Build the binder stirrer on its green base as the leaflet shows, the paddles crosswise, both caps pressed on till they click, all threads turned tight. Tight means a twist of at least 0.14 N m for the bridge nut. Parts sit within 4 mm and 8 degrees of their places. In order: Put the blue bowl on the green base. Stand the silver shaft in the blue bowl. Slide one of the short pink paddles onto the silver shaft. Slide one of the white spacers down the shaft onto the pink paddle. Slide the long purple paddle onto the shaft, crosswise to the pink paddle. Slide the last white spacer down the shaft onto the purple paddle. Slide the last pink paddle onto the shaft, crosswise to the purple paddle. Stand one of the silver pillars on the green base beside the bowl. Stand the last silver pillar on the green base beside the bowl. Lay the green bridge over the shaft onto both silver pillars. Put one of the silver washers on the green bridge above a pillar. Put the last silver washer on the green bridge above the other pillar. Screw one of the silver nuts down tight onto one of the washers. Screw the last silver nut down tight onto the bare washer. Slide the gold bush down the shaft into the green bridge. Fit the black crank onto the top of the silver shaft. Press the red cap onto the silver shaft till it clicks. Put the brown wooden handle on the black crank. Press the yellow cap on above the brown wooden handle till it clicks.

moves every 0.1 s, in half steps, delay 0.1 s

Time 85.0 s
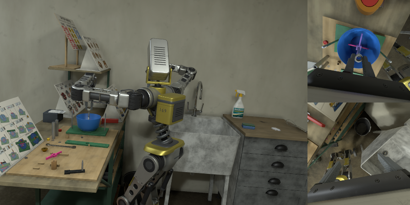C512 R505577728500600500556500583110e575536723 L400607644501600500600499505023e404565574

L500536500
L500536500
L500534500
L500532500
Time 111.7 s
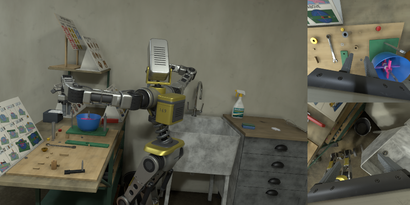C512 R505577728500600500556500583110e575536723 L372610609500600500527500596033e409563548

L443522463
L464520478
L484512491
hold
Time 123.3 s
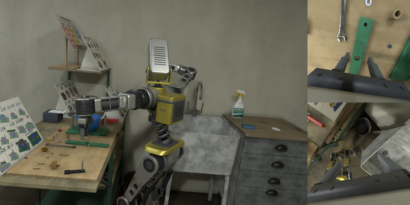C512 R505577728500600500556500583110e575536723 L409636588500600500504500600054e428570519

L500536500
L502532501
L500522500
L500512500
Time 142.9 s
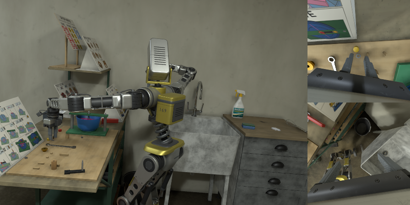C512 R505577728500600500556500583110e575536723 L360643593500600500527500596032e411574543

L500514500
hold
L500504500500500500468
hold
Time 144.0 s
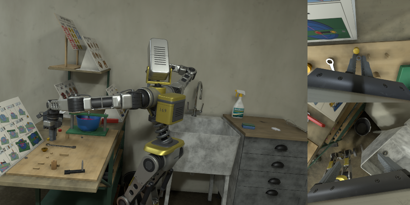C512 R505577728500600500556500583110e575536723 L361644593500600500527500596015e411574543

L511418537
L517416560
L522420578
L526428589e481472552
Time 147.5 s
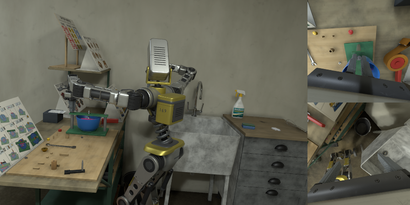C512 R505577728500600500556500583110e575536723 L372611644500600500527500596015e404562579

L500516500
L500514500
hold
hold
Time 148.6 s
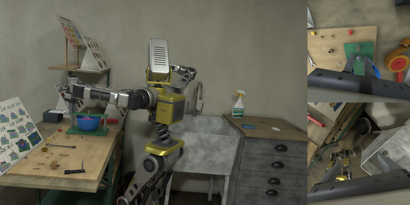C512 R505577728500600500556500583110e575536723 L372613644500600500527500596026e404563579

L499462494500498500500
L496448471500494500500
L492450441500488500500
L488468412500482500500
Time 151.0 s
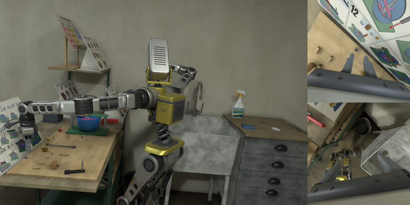C512 R505577728500600500556500583110e575536723 L355637530500600501446500584029e425571522

hold
hold
hold
hold
hold
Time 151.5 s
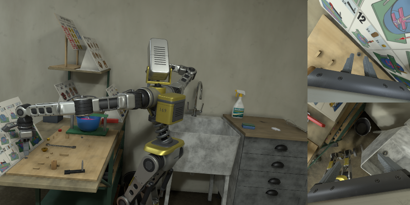C512 R505577728500600500556500583110e575536723 L354639528501600501446500584029e425571522

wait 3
L499514502499498502500
L497526501497496501500
L499530502
L500524500
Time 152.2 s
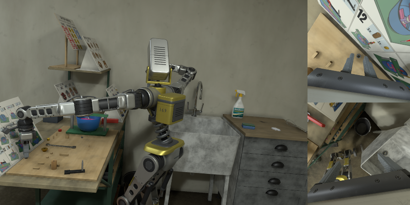C512 R505577728500600500556500583110e575536723 L354642528500600500444501583029e425572522

L500514500
hold
L500500500
L501500498500500500471
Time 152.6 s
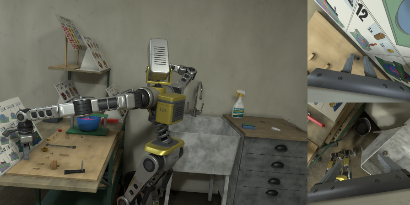C512 R505577728500600500556500583110e575536723 L354645528500600500444501583029e424573523

hold
L500500500
hold
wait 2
L503480507
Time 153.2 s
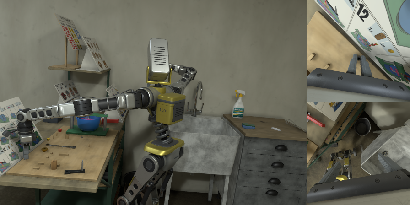C512 R505577728500600500556500583110e575536723 L354645528500600500444501583012e424573523

L509460516
L522442535
L538436558
L549438577
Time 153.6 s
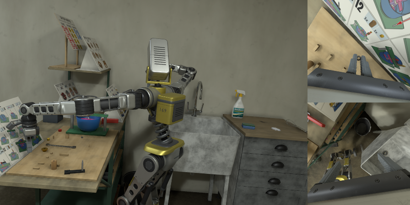C512 R505577728500600500556500583110e575536723 L358636533500600499444500583012e427571520

L555444589
L561452595
L564458597
L563464599
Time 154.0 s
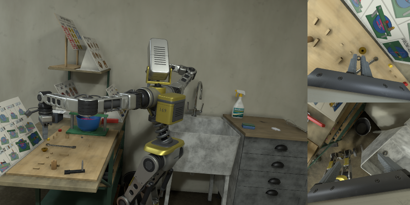C512 R505577728500600500556500583110e575536723 L370624552499600499444500583012e432569516

L563468602
L565470603
L565472603
Re500502500 L565474603e467490531
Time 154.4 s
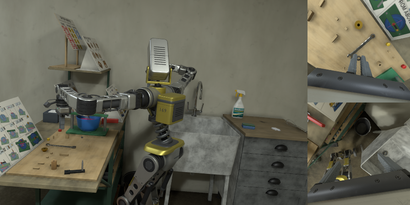C512 R505577728500600500556500583110e575536723 L384617573499600499444500583012e430569517

L565476603e460484540
L563476602
L566482601
L565482603
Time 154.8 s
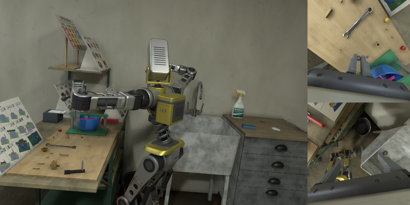C512 R505577728500600500556500583110e575536723 L398612595500600499444500583012e421566526

L565482603
L565482603
L565484603e458476600
L565488603e465476607
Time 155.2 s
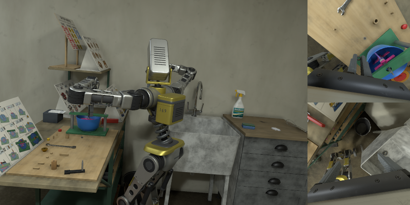C512 R505577728500600500556500583110e575536723 L412608617500600499444501583012e411563543

L565490600e475476611
L561492595
L556496587
L541502567
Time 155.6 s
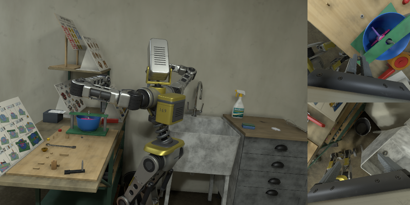C512 R505577728500600500556500583110e575536723 L426606638500600499444501583012e405558567

L528506544
L512504521
hold
hold
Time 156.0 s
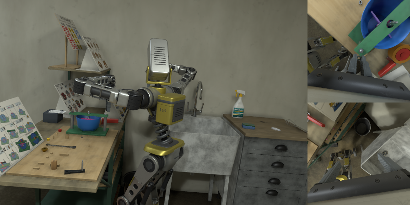C512 R505577728500600500556500583110e575536723 L431606646500600499444501583012e405557580

hold
L500500500
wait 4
L492502497
L483506496
L482510495502500501500
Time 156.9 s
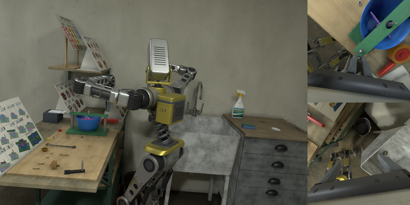C512 R505577728500600500556500583110e575536723 L430607646500600500444500583012e405557579

L486510495
L494506498
hold
hold
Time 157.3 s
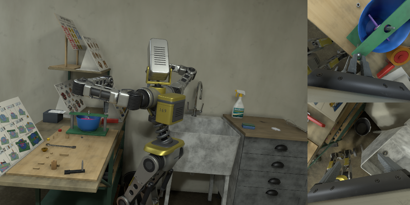C512 R505577728500600500556500583110e575536723 L428608645500600500444500583012e405558577

hold
L500506500
L500512500
L500516500
L499514502
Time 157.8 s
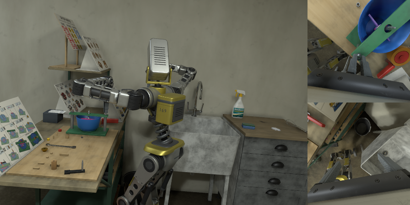C512 R505577728500600500556500583110e575536723 L428610645500600500444500583012e405559577

hold
hold
hold
L500504500500542500500
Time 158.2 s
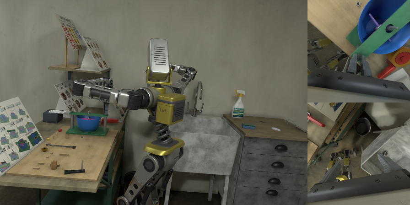C512 R505577728500600500556500583110e575536723 L428611645500600500444500583012e405560577

L500504500500586500500
L500504500500604500500
L500504500500606500500
L500504500500606500500
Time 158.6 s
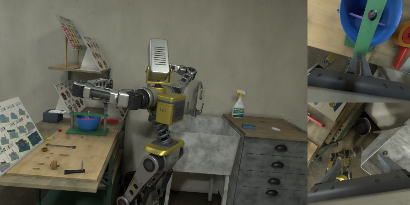C512 R505577728500600500556500583110e575536723 L428611645500600500500500600012e404561577

L500502500500606500500e500502500
L500502500500606500500
L500502500500606500500
L500502500500604500500
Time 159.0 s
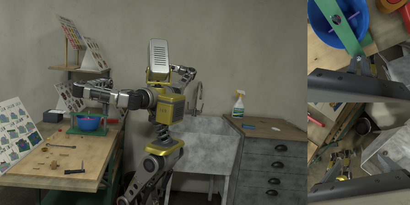C512 R505577728500600500556500583110e575536723 L428611646500600500570500571012e404562577

L500502500500604500500
L500502500500604500500
L500502500500606500500
L500502500500606500500e500500500
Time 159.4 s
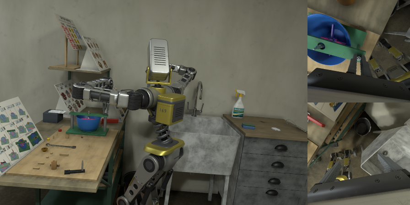C512 R505577728500600500556500583110e575536723 L428611646500600500600500502012e404564578

L500502500500604500500
L500502500500604500500
L500502500500604500500
L500502500500604500500
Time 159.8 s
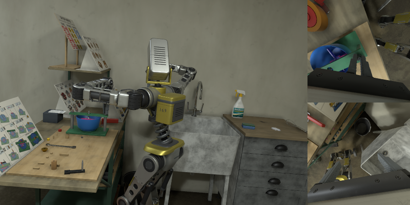C512 R505577728500600500556500583110e575536723 L428611646500600500572500431012e404565578

L500502500500604500500
L500502500500604500500
L500502500500604500500
L500502500500604500500
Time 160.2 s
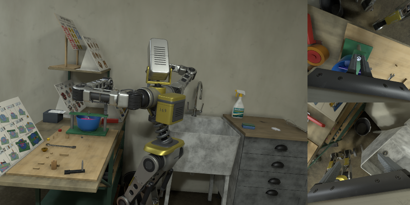C512 R505577728500600500556500583110e575536723 L428611646500600500503500400012e404566578

L500502500500604500500
L499502502500606500500e500498500
L499502502500606500500
L499502502500604500500
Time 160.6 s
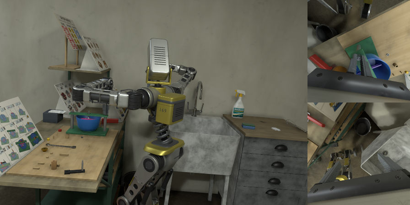C512 R505577728500600500556500583110e575536723 L428611645500600500432500427012e404567578

L499502502500604500500
L499502502500604500500
L499502502500596500500
L499502502500560500500
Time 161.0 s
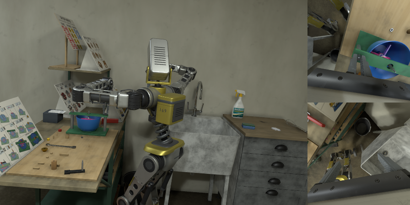C512 R505577728500600500556500583110e575536723 L428611645500600500400500494012e404568579

L499502502500522500500
L499502502500504500500
hold
L499502502500500500510
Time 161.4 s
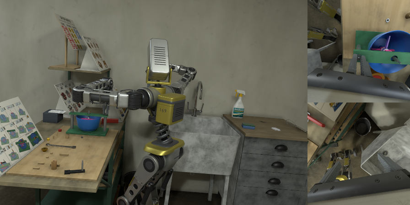C512 R505577728500600500556500583110e575536723 L428611645500600500401500513012e404568579

hold
L500502500500498500500
hold
L500498500500492500500
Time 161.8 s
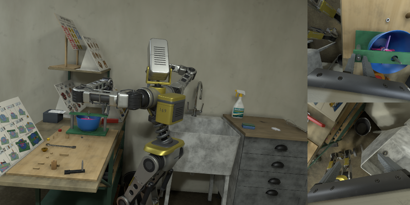C512 R505577728500600500556500583110e575536723 L428612645500600499401500513022e404569579

L500498500500456500500
L500500500500414500500
L500500500500394500500
L500500500500392500500e499492497
